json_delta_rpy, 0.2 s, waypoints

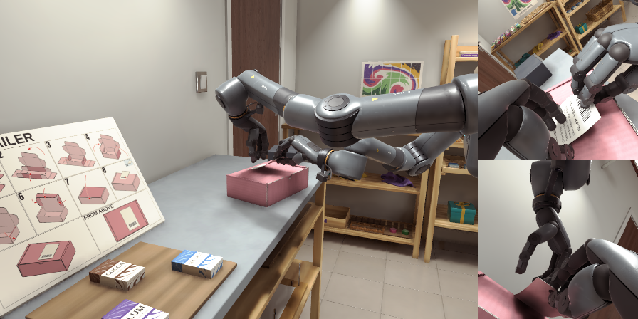R 607 25 978, 85 -17 -50, 50 -9 86, 0, tips 17 41 122, 24 53 124, 6 54 123, -13 51 120. L 671 47 982, -7 1 -100, 1 100 0, 30, tips 17 -24 123, 26 -70 125, 6 -70 125, -15 -70 121. Base. Camera 182 1025 1240, 48 -85 -24, -87 -49 -1

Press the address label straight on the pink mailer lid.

{"right": {"position": {"x": -6.0, "y": 1.0, "z": -12.9}, "rotation": {"roll": 0.0, "pitch": 0.1, "yaw": 0.0}, "thumb": {"thumb_x": 0.4, "thumb_y": 7.4, "thumb_z": -2.4}, "index": {"index_x": -0.7, "index_y": -4.5, "index_z": -2.4}, "middle": {"middle_x": 0.0, "middle_y": -3.5, "middle_z": -1.7}, "ring": {"ring_x": -0.2, "ring_y": -0.5, "ring_z": -0.4}}, "left": {"position": {"x": -3.1, "y": -17.9, "z": -22.8}, "rotation": {"roll": -0.2, "pitch": -0.1, "yaw": 0.0}, "thumb": {"thumb_x": 0.0, "thumb_y": 0.3, "thumb_z": 0.0}, "index": {"index_x": -0.1, "index_y": -0.2, "index_z": 0.0}, "middle": {"middle_x": 0.0, "middle_y": -0.7, "middle_z": 0.0}, "ring": {"ring_x": -0.4, "ring_y": 0.1, "ring_z": 0.0}}, "base": {"forward": 0.1, "left": 0.0, "turn_left": 0.0}}
